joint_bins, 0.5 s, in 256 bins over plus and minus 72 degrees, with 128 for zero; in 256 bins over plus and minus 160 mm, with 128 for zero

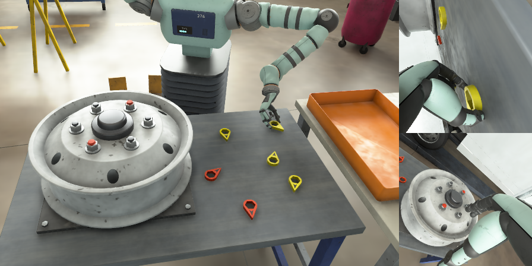R joints 148 65 -78 100 -117 119 -153, 455 -105 469, 0 0 -100, 100 0 0, 81, tips 13 -10 103, 18 89 104, 3 90 105. L joints 56 99 -86 136 5 -63 73, 446 386 10, 44 57 -69, -79 62 1, 25, tips 12 -12 104, 12 -64 106, 5 -37 56. Torso joints 152. Base. Camera 1506 242 783, -77 -11 -63, -17 98 4

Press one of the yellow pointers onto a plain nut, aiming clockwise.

128 128 128 128 128 128 128 255 128 128 128 128 128 128 128 128 128 135 141 134 137 142 136 119 33 128 128 128 128 128 128 128 128 128 128 128 128 128
